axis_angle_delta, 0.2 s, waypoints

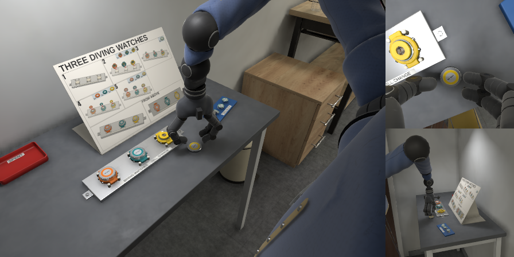R 539 -192 915, 1 1 -100, -50 -87 -1, 44, tips 0 -34 159, 15 32 160, -15 32 160. Base. Camera 109 281 1511, 51 -56 -65, -74 -68 0

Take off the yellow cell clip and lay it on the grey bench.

position: 0.7 0.4 1.3; rotation: -0.01 0.02 -1.00 24.7; thumb: 0.0 -0.1 0.0; index: 0.0 -0.1 0.0; middle: 0.0 -0.1 0.0
base: 0.0 0.0 0.0
